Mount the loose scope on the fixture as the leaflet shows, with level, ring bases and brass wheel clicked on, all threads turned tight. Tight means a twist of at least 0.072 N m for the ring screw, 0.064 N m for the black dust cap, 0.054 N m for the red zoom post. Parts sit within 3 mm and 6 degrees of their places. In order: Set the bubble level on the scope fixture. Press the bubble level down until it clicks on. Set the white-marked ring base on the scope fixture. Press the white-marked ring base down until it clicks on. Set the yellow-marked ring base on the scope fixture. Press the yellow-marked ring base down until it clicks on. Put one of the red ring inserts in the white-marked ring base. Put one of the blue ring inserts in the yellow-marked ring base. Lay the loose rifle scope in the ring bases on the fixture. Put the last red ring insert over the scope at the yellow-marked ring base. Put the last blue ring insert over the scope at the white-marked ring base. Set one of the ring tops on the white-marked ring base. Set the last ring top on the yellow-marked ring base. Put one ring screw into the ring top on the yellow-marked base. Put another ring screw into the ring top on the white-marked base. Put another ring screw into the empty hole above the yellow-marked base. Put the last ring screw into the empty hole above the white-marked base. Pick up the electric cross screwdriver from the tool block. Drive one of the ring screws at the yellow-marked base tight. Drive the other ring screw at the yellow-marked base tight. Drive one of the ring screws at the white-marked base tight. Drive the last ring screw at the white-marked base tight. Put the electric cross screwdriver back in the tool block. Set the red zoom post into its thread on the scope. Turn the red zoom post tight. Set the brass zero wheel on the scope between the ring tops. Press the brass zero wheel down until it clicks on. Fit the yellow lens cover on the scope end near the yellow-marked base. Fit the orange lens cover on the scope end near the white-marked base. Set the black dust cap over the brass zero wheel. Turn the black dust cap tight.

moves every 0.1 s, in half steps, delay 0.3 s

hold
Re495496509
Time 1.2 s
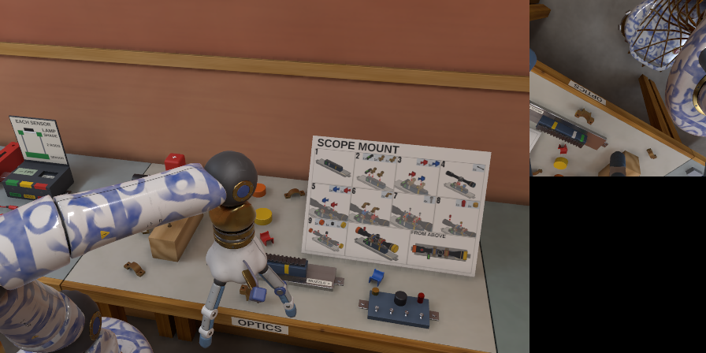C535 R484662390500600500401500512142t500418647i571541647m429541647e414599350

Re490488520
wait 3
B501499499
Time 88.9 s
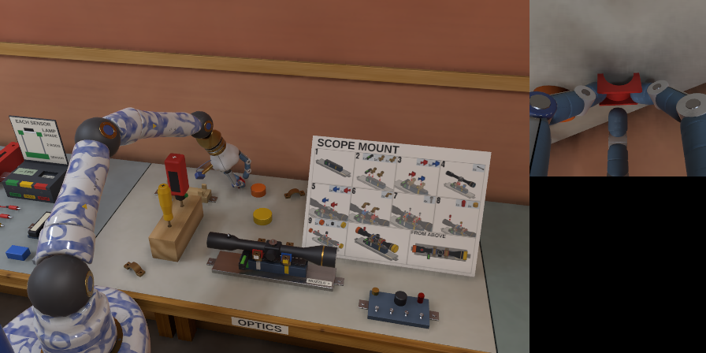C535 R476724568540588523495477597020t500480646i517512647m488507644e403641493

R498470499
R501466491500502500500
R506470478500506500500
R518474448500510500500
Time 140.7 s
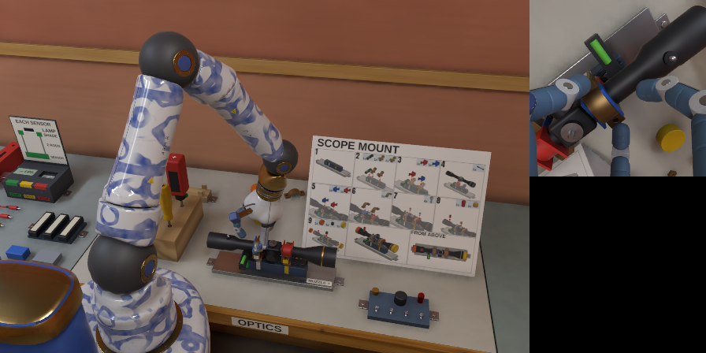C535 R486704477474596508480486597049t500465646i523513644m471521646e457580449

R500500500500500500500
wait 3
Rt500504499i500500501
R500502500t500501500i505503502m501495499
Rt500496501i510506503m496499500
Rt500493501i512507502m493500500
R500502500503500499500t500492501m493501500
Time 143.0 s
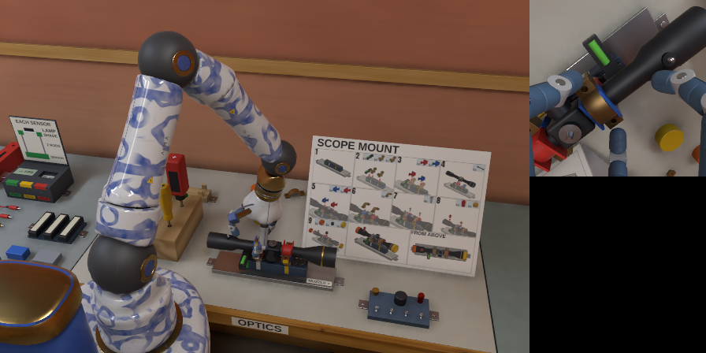C535 R486704477475596509480486597068t500458647i536521647m464521646e457580448

R504462509500504496500t500512500i490494500m510494500
R514466542501508494500t500505500i496497500m509495500
R524474576502512489500t500505500i496497500m504498500
R533488602502516485500t500501500i499500500m501499500
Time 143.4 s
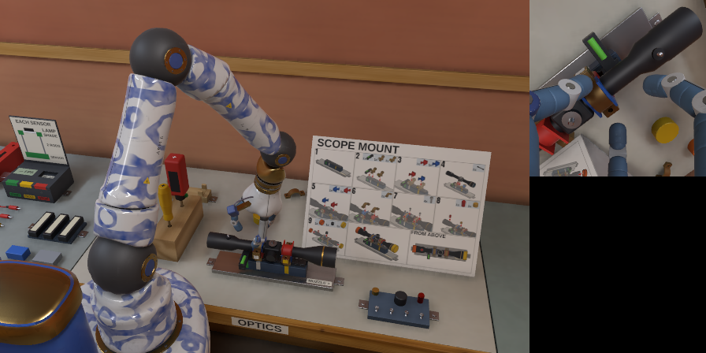C535 R486699477476597509481486597052t500466647i529517647m470518646e455577445

R538496615504518482500t500509497i489494496m509495496
R539500620505520480500t500501500i498499500m501499500e483538562
R538500622505522477500t500507498i492495497m508496497
R540502623504524474500t500497501i503502502m497502502
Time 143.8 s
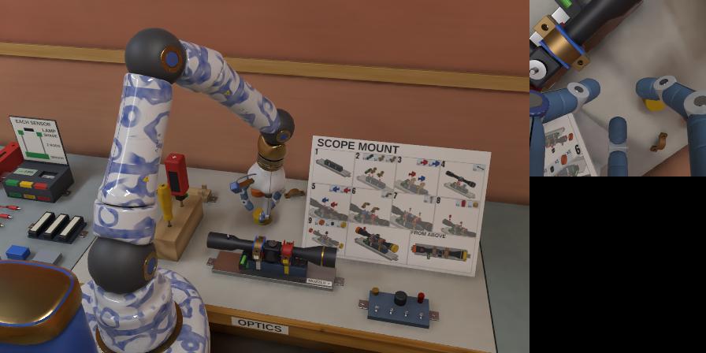C535 R491694491484598512488486598037t500474647i524513647m477514646e452578448

R540502623504526474500m498501502
R540502623501524475500
R538506622501524475500
R538526615500522477500
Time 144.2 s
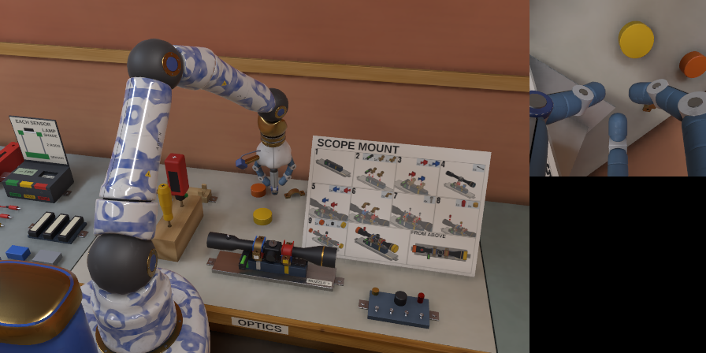C535 R500694517502599515501485599025t500479645i517510645m482511644e448588462

R536550602499520478500
R524578571500516481500e498612557
R512594538500514484500
R503578514500510488500
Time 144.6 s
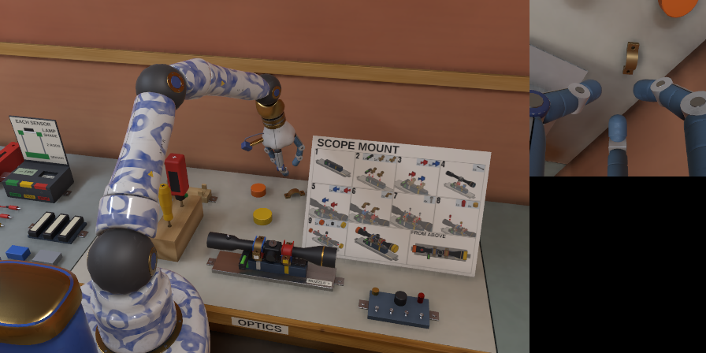C535 R510697545522597511517485597033t500475646i521512647m479512647e446606478

R502552501
R501524498
R501508498
hold
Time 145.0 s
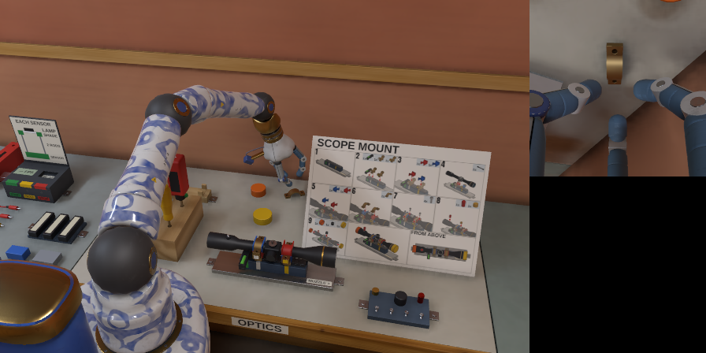C535 R512712552532594508523484596033t500475646i521512647m479512647e445626487

hold
R507506500501502498500
R513514498
R519526500500502500500
